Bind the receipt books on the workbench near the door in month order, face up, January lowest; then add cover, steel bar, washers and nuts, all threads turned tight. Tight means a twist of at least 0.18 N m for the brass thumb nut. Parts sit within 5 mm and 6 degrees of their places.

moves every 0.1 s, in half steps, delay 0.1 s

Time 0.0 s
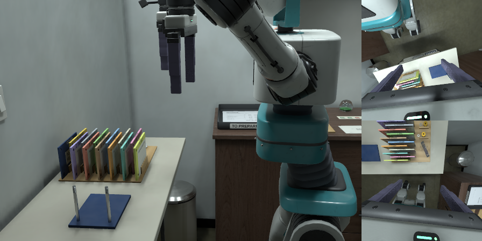C517 R491554559500600500525500597128e543503611 L502555481500600500475500403128e520502409

hold
B503500505
B511500517
B521501532
B531501546
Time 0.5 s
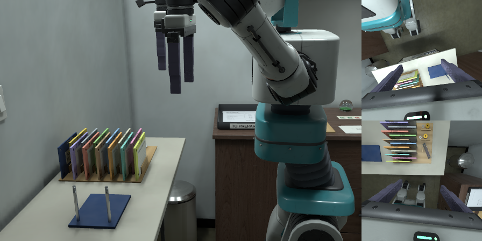C517 R487554556500600500522500598128e539503610 L500555478500600500478500402128e521502408

R494502497 L496502497 B538502558
B542502565
B544503568
R501500498 L501500498 B543503566
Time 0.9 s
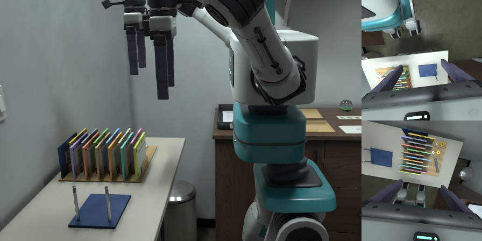C517 R465554542500600500506500600128e507503603 L491555467500600500494500400128e523503400

B539502560
B532501550
B524501538
B514501523
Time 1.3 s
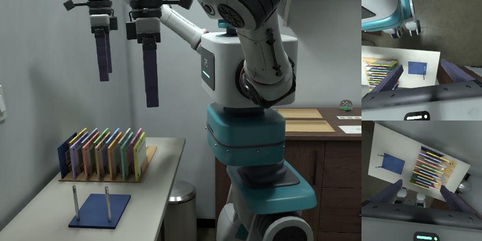C517 R443554519500600500486500599128e474503588 L483556451500600500514500401128e528503393

R503498502
R504498505 L501498503
hold
L499500502
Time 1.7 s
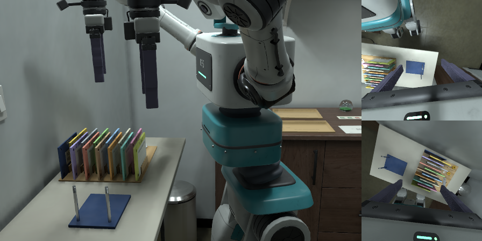C517 R441554516500600500483500599128e467503584 L483555449500600500516500401128e529503391

R497502498
hold
hold
hold
hold
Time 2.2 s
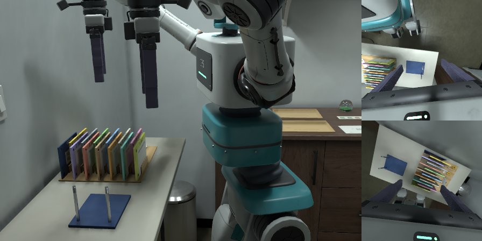C517 R441554516500600500484500599128e467503585 L483555449500600500516500401128e529502391

E496501
E477505
E446512
E413520
E389526
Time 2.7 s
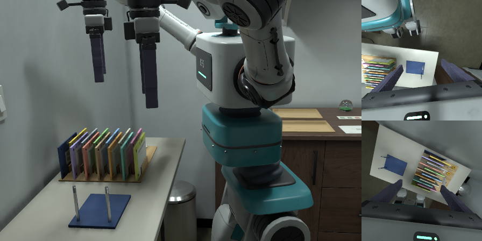C517 R441554516500600500484500599128e467503585 L483555449500600500516500401128e529502391

E382527
E392525
E420518
hold
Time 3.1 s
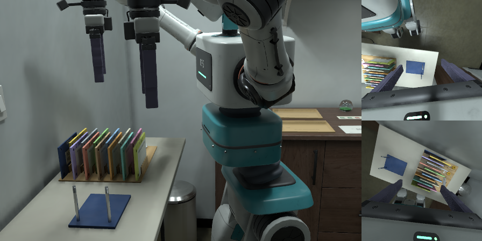C517 R441554516500600500484500599128e467503585 L483555449500600500516500401128e529502391

hold
hold
hold
hold
hold
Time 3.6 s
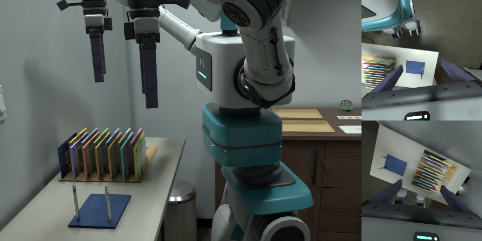C517 R441554516500600500484500599128e467503585 L483555449500600500516500401128e529502391

hold
R500510508500500500460 L491512504500500500494
R501524516500496500460 L481526508500504500500
R501536524500480500460 L471540510500528500500
R502544530500462500500 L464550514500554500500
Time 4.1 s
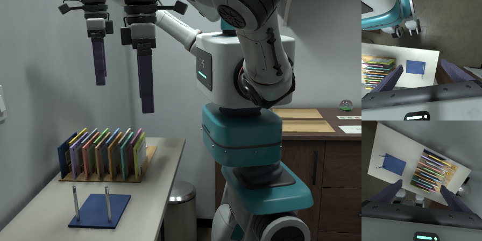C517 R441558519500600500480500598128e467504587 L480559450500600500512500401128e527503392

R502552536500450500500 L456560515500570500500e452520506
R501560545500444500460 L451566519500580502500e449524509
R504566548500440500460 L447568521500584502500e445530512
R504566548500438500460 L445570520500588502500e442534514
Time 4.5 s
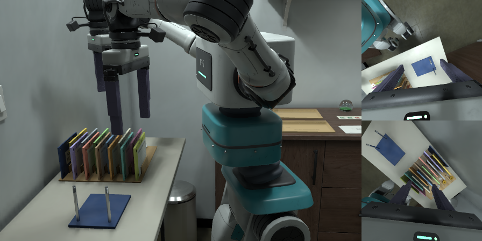C517 R441568526500600500449500586069e465512597 L472571453501600500465500406122e516508393

R504564548502436500478 L445570520500590502500e444536516
R504564548502436500500 L445568520500588502500e445536520
R503564551500438500500 L445566520500586502500e447538521
R503562551500442500500 L445566522500582502500e450538525
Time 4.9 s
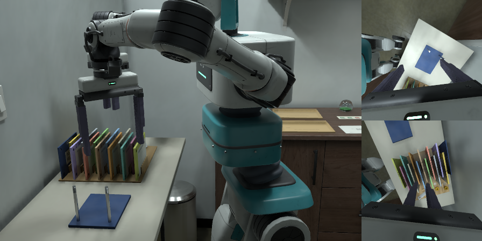C517 R442585538500600500411500546026e466523608 L458589458501600500410501457122e503516397

R504556546502448500500 L447562521500574502500e454538526
R504550538500454500500 L454556516500564502500e464534522
R501544524500472500500 L470548511500538502500
R501536512 L485540505
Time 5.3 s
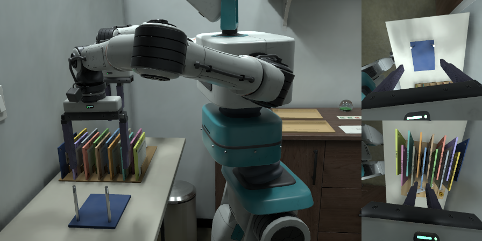C517 R443596547500600500401500513026e470531618 L448601462501600500400501505122e493524403

R501520504 L494522501
L500508498
hold
hold
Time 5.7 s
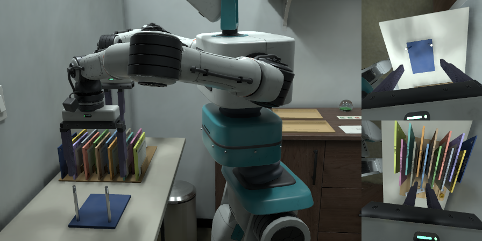C517 R443601549500600500400500509026e470534619 L446607463500600500401500510122e491527404

R500520500
R500542500e498508500
R500550500
R500546500500500500474
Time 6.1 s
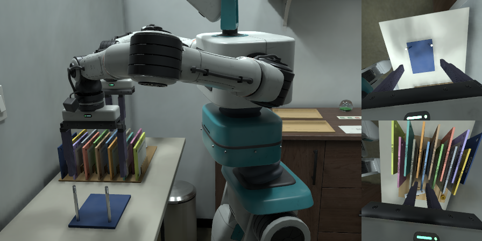C517 R443607549500600500400500509026e470535619 L446607463500600500400500510122e491527404

R500528500
hold
hold
hold
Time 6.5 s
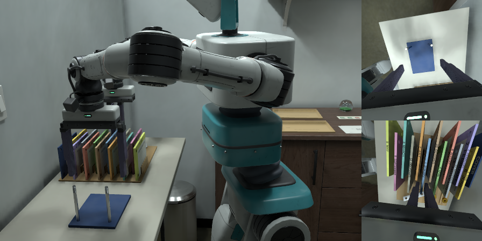C517 R443612549500600500400500509016e469537619 L446607463500600500400500510122e491527404

R500500500
R500496500 L500496500
R500474500 L500478502501504504500
R500446500 L501458504504508507500
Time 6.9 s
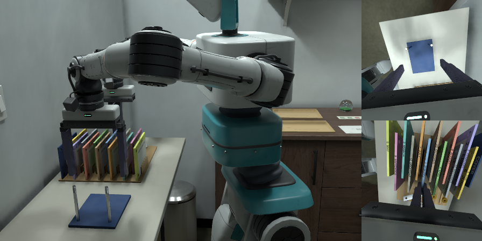C517 R443612549500600500400500509005e469537619 L446606463500600500400500510122e491527404

R500414500 L502450508507514515500
R500392498 L502448512511520522500
R504382489499504496500e503450485 L505450515514524528500
R507386474496510491500e496448472 L505454515514526530500
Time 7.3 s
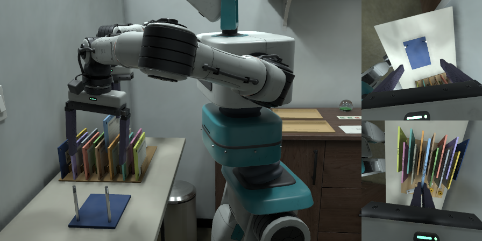C517 R443591548500600500400500510005e471531619 L446595465486599508404485522122e496524399

R514420440489522478500e478466454 L503456516516528527500
R519460406485534466500e465484442 L504454518516528527500
R522478389482538461500e462498438 L504454518514526530500
R523480387480540461500e468506447 L506454517514526530500
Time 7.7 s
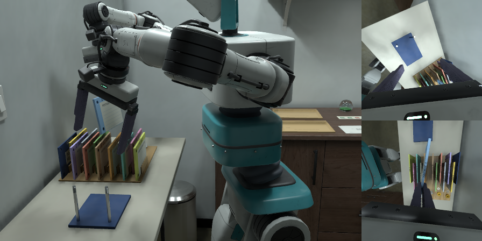C517 R446576536515598492405517525005e466523609 L447586468470593522414464537122e507525390

R522480389480540463500e474510454 L508454517516526527500
R520480390480540463500e477516460 L508454517516526527500
R518480392480540463500e481518467 L506456519514526528500
R516478401481536467500 L504458520514526528500
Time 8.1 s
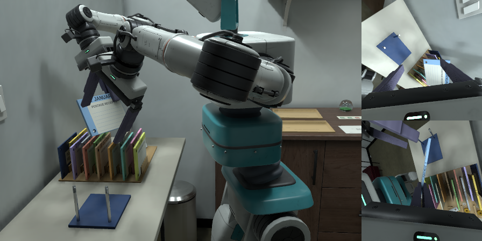C517 R451571511537588470425548547005e460525597 L449575472456581539434441547122e518529382

R512482420484528473500 L497476525513520522500
R508488443488520480500 L490498529509514514500
R502494471494512491500 L483512526504508507500
R501498494498504498500 L484518520
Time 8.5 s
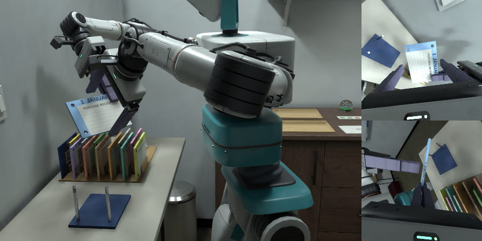C517 R454567492546574451450568554005e457529592 L448570478451568554454427550122e522534379

L492512510e491494504
hold
hold
L500500500
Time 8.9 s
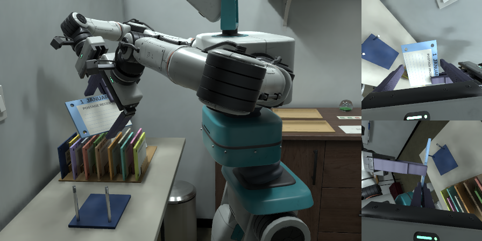C517 R454567492546574450451568554005e457529592 L446572480451568554454427550122e520533380

L500500500500500500479
hold
L500500500
hold
R498500500500500500521
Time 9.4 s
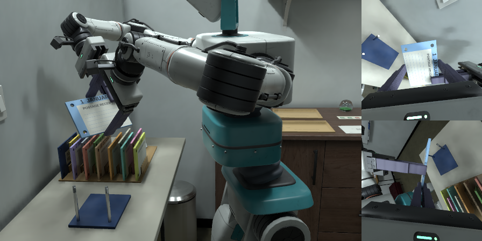C517 R454567492546574450450568554005e457529592 L446572480450568554454427550104e520533380

hold
R500500500 L500500500500500500496
hold
R498498502 L502502500
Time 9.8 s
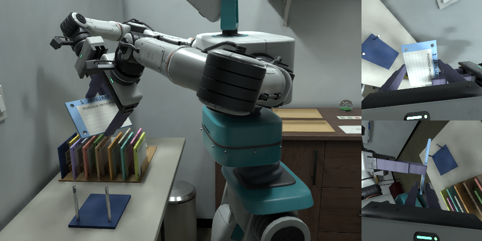C517 R454567492546573450450568554026e457529592 L446572480451568554454427550104e520533380

R490484512 L506516491497496496500
R478472523500498502500 L510530479494490489500
R460482533501492512500e504484501 L505536474490482480500
R445504538501484524500e504486499 L497540474486474472500
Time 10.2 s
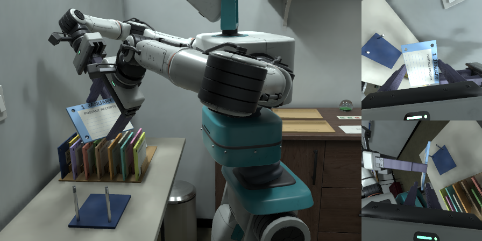C517 R451564495546574450450567554026e457528592 L447576478451571551449430550104e520533380

R438534536502476536500 L493544475483468467500
R437560530501470543500 L495544475482466463500
R436568528501468545500 L497542474482468463500
R434566528504470546500 L497542476480468465500
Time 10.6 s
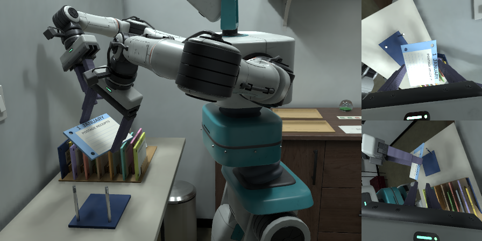C517 R440568502536583456430554546026e457528592 L446584473460585534427448544104e510528386

R436564528504470546500e503508514 L499542476480468465500
R436564526501470545500e504510518 L499540476482468465500e451484547
R437568523501470545500 L499542476483468467500e455490546
R445570522502474540500 L500542480484470471500e456500544
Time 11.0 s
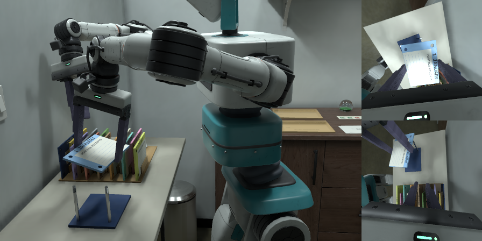C517 R424585508512593465405521523026e457531595 L446595466483598511405481526104e499524397

R464566514501484526500 L501546485489480478500e466512532
R483556506501492512500 L500546492493490487500
R494532501 L499530494
R500508500 L500508498500498500500
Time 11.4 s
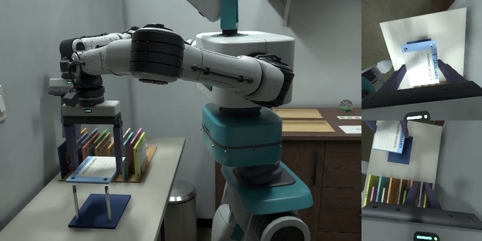C517 R415600512497594466400500509026e457536598 L446605463500600500401500511104e491526404

hold
hold
R500500500
hold
R500512500 L500506500
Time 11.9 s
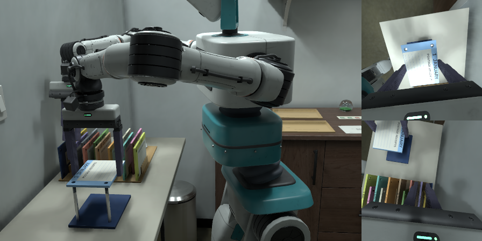C517 R415601512497594466400500509026e457537598 L446606463500600500400500510104e491527404

R500532500 L500518500500502500500
R500546500 L500538500
R500552502 L500558502
R500540502 L500570500e489528504
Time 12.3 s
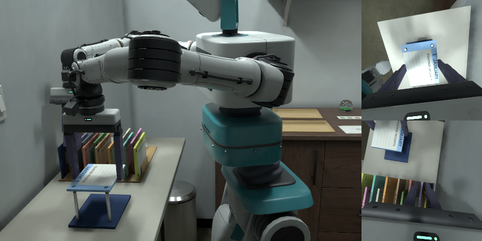C517 R415607512497594466400500509026e457540598 L446611463500600500401500510104e490529404

R500518500 L498576500e489532504
L500568500e491528504
L500550500e493522504
R500498500498500500474 L500528500500500500518
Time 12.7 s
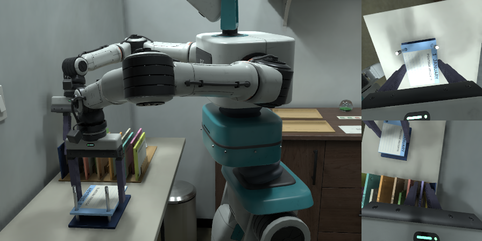C517 R415612512497594466400500509026e457542598 L446627463501600500401501510104e487536405

L500512500
hold
hold
hold
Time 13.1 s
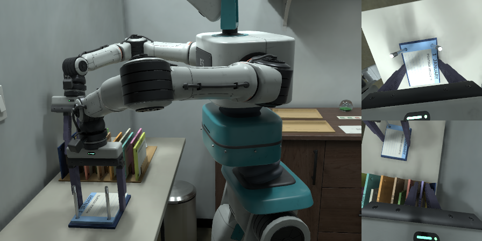C517 R415612512497594465400500509013e457542599 L446630463501600500401501510104e487538405

hold
hold
hold
R500486500 L500488500
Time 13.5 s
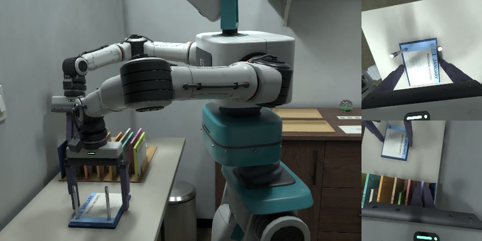C517 R415612512497594465400500509005e457542599 L446630463500600500401501510122e487538405

R500462500 L500466500
R500432500e504464499 L502440500
R500406502e505450495 L502418500
R502388498 L500400500501502504500
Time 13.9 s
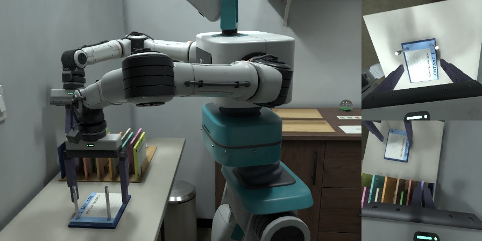C517 R415604512497594465400500510005e457538599 L446623463500600500401500510122e488535404

R502380491499502496500 L500390502504508509500e529450484
R514398468495512487500 L503394505510516518500e543454471
R527432435488526472500 L506406507514524530500
R534460411484536463500 L506422507518530535500
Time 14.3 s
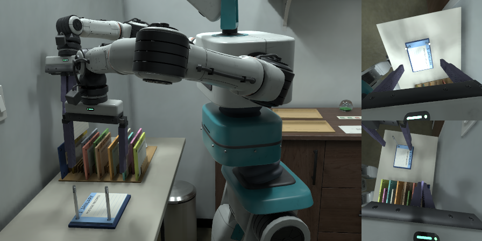C517 R417579509500593464401505514005e458528595 L446600464492600504402491517122e495524400

R537470404482538461500 L504432509518532537500
R537472406482538463500e492502461 L506436511518532537500
R536472409482538461500e493504465 L509436512518532537500
R532470409480536463500e494506473 L508436511518532537500
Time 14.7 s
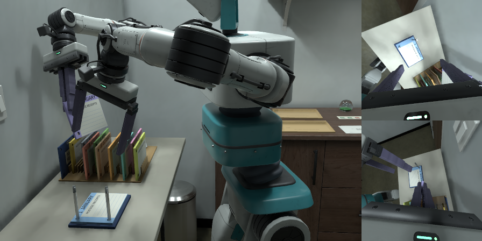C517 R425571488514586450415536538005e455528584 L447583465467592522415461536122e510525387

R530474412482534465500e495508475 L508434511518532537500
R525476427485530468500e495508478 L505442515518530535500
R519480445489524476500e498508488 L500456520517526531500
R511490467493514485500e499504494 L491480524513520522500
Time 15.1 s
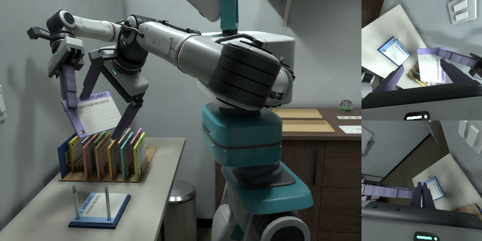C517 R432565469520573435440561551005e454529578 L449569468450575544441434547122e526532379

R505496487 L481510526506510511500
L480522521
L490512510
hold
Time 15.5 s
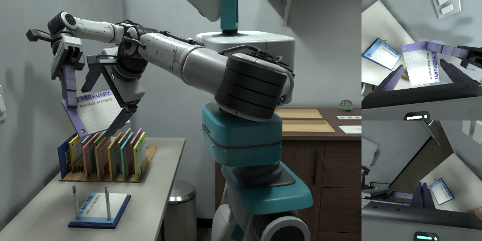C517 R433564465521570432447567552005e454529577 L447568473447567553453426548122e526534378

hold
hold
L500500500500500500479
hold
hold
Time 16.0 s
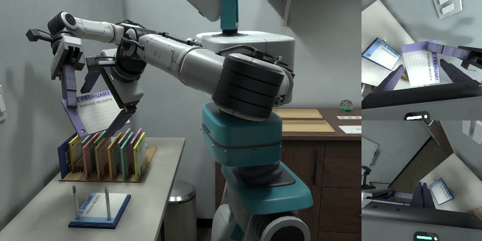C517 R433564465521570432447567552005e454529577 L446569474447567552453426547122e525534378

hold
hold
hold
R500500500500502500521
L500500500500500500496
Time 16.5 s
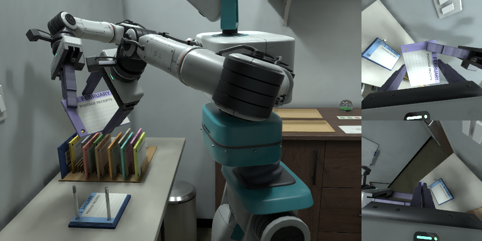C517 R433564465521570432447567552005e454529577 L446569474447567553453426547105e525534378

hold
hold
hold
hold
R498492509 L503508495500498498500
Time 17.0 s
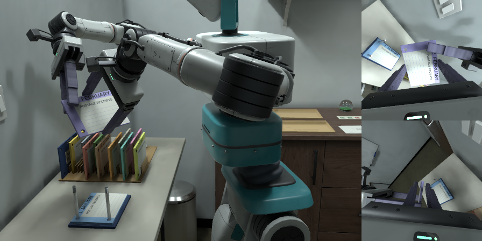C517 R433564465520570432447567553026e454529577 L446569474447567553453426547104e525534378

R493476524 L507526486496494493500
R497478544501494506500 L508540482493488485500
R509496563507484515500 L501544484488478474500e467476517
R525524572511474524500 L495546487483472467500
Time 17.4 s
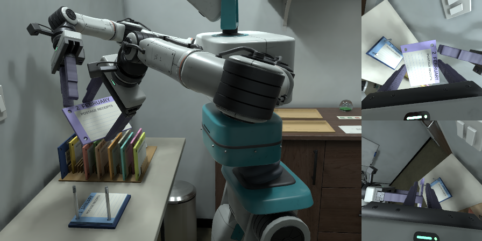C517 R432560470520571432445565552026e454528581 L447574471449571548446430547104e525535378

R538552572515468532500e513494552 L495548487482472463500
R545570568518464537500 L497550484482470463500
R547572568518464539500 L498548482482470463500
R545572568518464537500 L499548484482470465500
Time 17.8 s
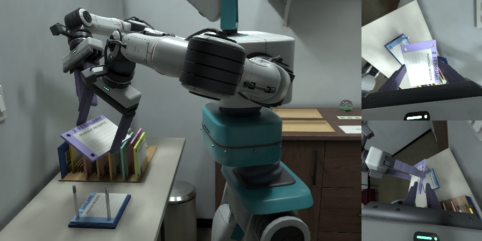C517 R440570486516582445421544542026e457527592 L446585468463589528420455539104e512527386

R543572569520464537500 L499548486482470465500
R542572565520464535500e518496537 L499546486482470465500
R539572561517466533500 L499546488482472465500
R531570549514474526500 L500548490486478472500
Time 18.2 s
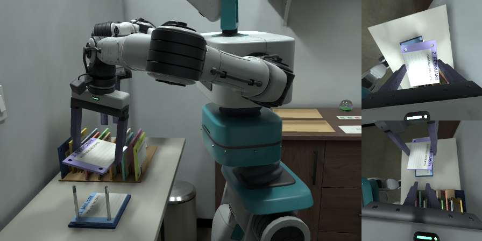C517 R450587501504591460403513522026e461528602 L446596464486599509404484523104e498525397

R516566527507486513500 L499550494492488483500e471512527
R508548509503494504500 L499540496496494493500
R502520502 L500518498
hold
